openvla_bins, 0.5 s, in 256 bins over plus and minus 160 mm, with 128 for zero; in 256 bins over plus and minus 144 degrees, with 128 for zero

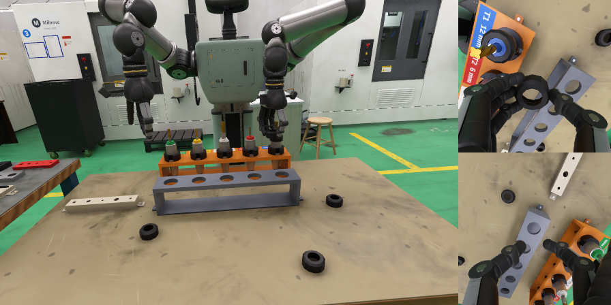R -232 -61 689, 6 93 36, -51 -28 81, 23, tips 0 -21 145, 23 103 129, 0 20 147, -23 103 129. L 154 -72 843, 4 93 36, 44 31 -84, 43, tips 0 28 144, 23 -23 145, 0 -32 147, -23 -22 146. Base. Camera 450, -5 -93 -36

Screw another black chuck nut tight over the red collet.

128 128 128 128 128 128 47 128 128 128 128 128 128 128 128 128 128 128 128 81 83 159 127 110 121 57 128 128 128 128 128 128 128 128 128 128 128 128 128 128 128
